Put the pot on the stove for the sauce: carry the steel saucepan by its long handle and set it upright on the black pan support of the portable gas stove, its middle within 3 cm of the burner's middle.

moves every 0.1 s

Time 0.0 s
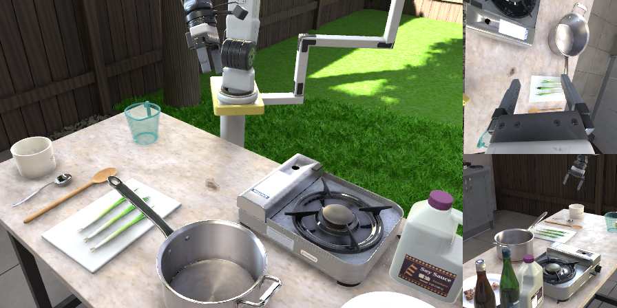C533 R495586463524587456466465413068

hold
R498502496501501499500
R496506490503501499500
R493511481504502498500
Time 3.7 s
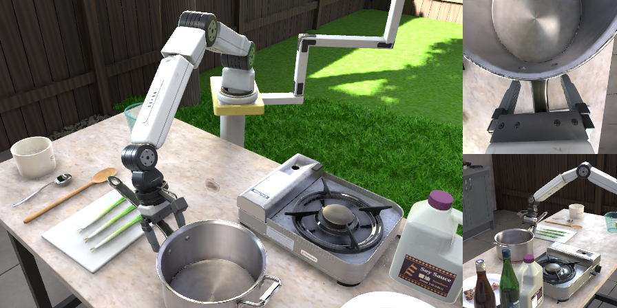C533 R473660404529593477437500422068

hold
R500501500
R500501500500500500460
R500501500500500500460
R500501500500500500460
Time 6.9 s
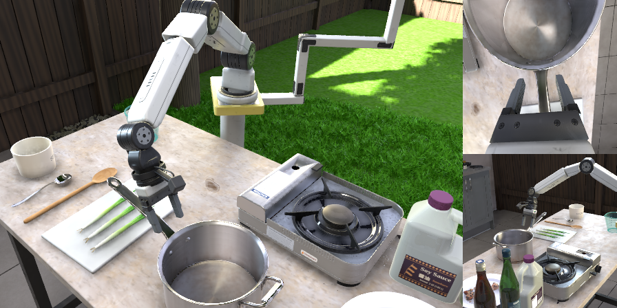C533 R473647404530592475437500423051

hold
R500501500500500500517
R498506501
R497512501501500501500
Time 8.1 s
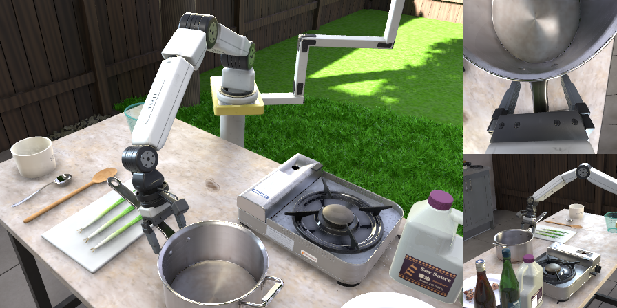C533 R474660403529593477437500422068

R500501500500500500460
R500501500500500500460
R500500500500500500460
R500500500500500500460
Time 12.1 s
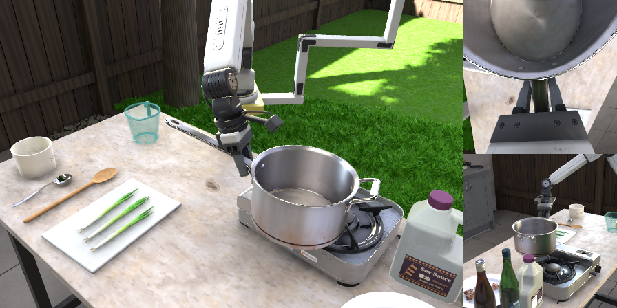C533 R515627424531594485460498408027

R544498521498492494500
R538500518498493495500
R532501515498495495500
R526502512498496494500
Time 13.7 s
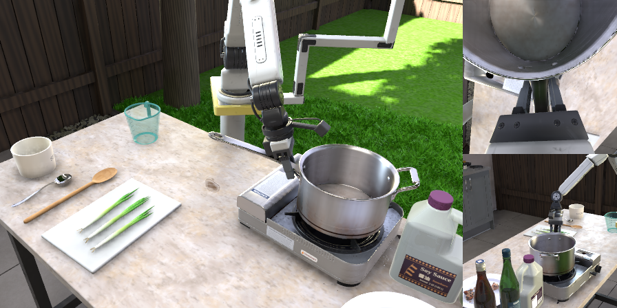C533 R541637436533594491476499403027

R501504501502500505521
hold
R500503501
hold
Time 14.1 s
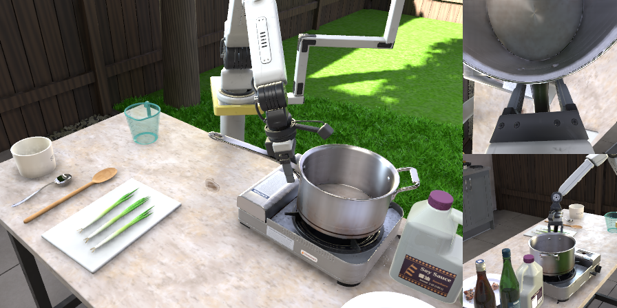C533 R542637436529595492476500403048

R499500500500500500520
R498496501
R496489502
R492480503500500499500
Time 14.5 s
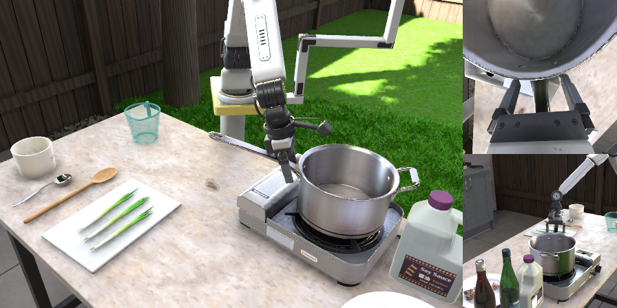C533 R541635437529595492476499403068

R489472503500500498500
R486463503500500497500
R484458503500500497500
R484458504499500497500
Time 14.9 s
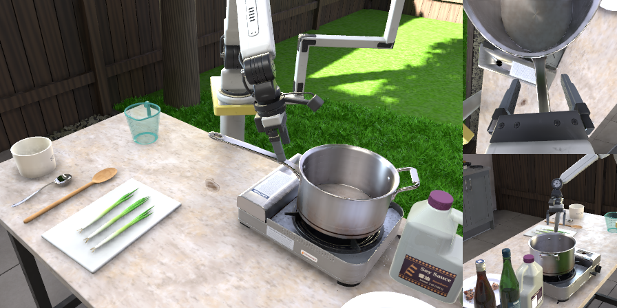C533 R535620438533594492476500403068

R486462504
R489471503500500498500
R493481501
R497490500
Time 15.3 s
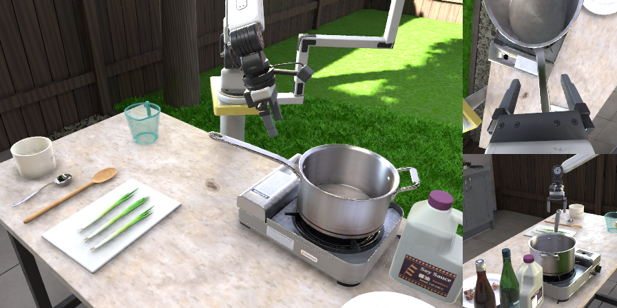C533 R530607439536593491476500403068

R499497500
hold
hold
hold
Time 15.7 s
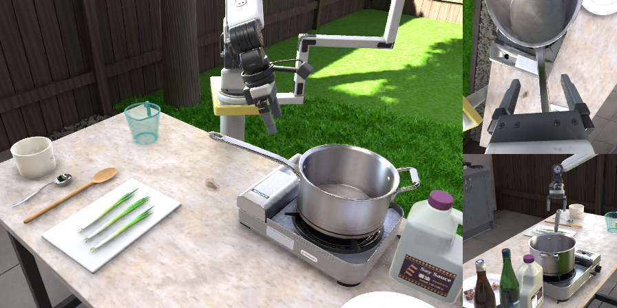C533 R530606439536593491476500403068

hold
hold
hold
hold
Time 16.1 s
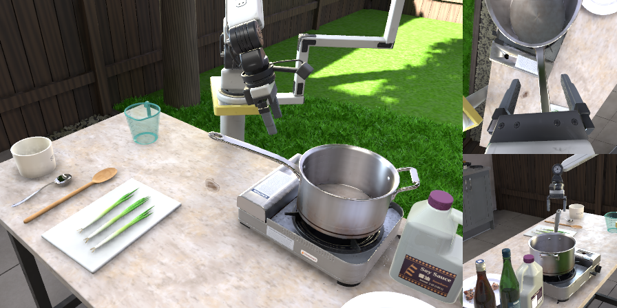C533 R530606439536593491476500403068

done
